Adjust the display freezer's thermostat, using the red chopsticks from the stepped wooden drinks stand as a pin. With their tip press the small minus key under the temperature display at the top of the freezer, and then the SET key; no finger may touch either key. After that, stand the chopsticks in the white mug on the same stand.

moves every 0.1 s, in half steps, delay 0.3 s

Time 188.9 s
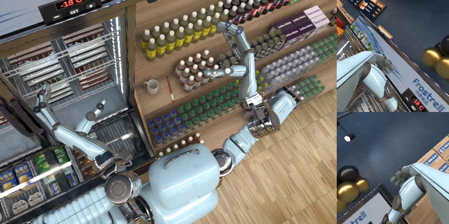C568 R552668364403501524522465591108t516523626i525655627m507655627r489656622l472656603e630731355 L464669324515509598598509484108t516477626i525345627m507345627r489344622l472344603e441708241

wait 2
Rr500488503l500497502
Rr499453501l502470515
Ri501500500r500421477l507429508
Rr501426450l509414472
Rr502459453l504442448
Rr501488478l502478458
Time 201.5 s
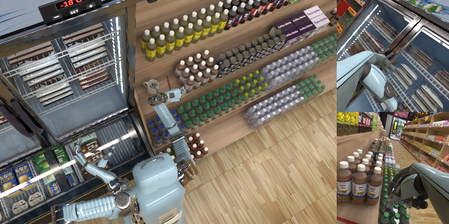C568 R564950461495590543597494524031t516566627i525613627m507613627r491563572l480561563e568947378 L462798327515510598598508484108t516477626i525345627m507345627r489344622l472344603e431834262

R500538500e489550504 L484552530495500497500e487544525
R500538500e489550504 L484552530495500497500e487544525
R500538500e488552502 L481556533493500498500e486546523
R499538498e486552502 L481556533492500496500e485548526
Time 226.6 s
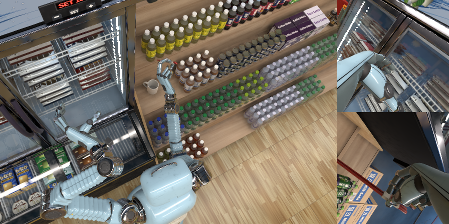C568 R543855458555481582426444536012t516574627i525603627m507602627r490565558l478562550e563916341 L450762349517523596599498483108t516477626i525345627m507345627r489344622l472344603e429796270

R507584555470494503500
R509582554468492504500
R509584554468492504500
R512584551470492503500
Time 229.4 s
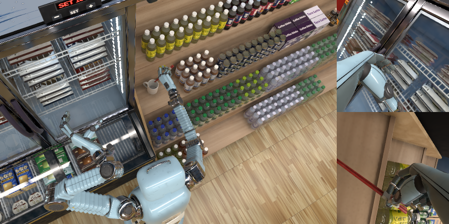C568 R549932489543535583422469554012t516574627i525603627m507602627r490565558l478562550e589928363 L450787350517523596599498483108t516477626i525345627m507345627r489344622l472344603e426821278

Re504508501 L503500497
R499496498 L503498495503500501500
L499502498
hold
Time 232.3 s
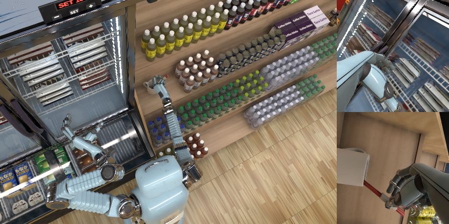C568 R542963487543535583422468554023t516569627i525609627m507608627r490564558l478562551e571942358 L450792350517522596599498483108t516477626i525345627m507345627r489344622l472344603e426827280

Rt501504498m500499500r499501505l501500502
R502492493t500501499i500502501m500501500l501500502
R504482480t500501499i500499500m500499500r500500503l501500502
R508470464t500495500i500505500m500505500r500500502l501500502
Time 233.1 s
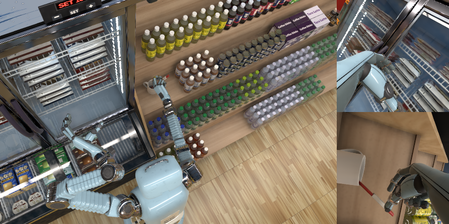C568 R543959483543535583422468554033t516564627i525614627m507614627r490563571l479561561e576945354 L450792350517522596599498483108t516477626i525345627m507345627r489344622l472344603e426827280

R505434436t500498500i500502500m500502500
R504436440t500494500i500506500m500506500
R506442446t500498500i500501500m500501500
R504454459t500495500i500504500m500504500
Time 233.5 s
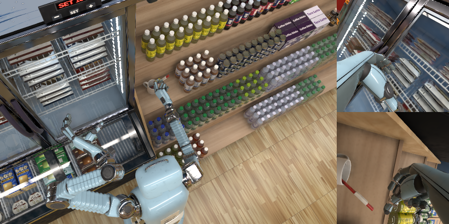C568 R544946469543536583422468554044t516559627i525619627m507619627r491563572l480561562e590948345 L450792350517522596599498483108t516477626i525345627m507345627r489344622l472344603e426827280

R504468474
R504482486
hold
R500498500
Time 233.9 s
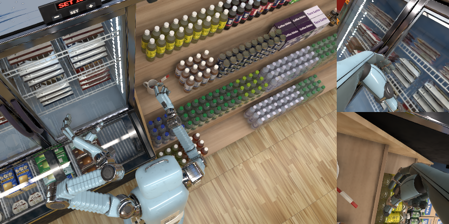C568 R545933456542536583422468554054t516554628i525624627m507625627r491563572l480561563e599947340 L450792349517522596599498483108t516477626i525345627m507345627r489344622l472344603e426827280

hold
hold
hold
hold
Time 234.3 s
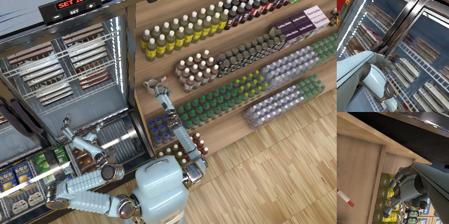C568 R545932455543535583422468554056t516553628i525626627m507626627r491563572l480561563e600947340 L450792350517522596599498483108t516477626i525345627m507345627r489344622l472344603e426827280

hold
hold
hold
hold
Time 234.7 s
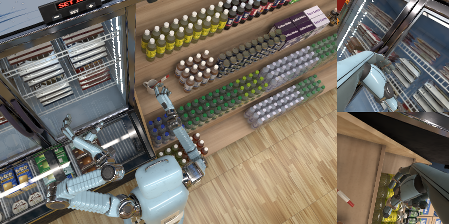C568 R545932455543535583422468554056t516553628i525626627m507626627r491563572l480561563e599947340 L450792350517522596599498483108t516477626i525345627m507345627r489344622l472344603e426827280

hold
hold
hold
hold
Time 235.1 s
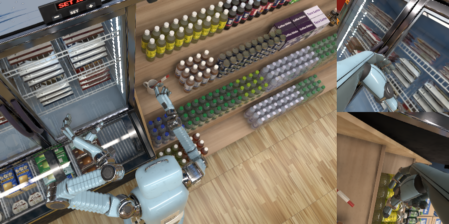C568 R545932455543535583422468554056t516553628i525626627m507626627r491563572l480561563e599947340 L450792350517522596599498483108t516477626i525345627m507345627r489344622l472344603e426827280

done
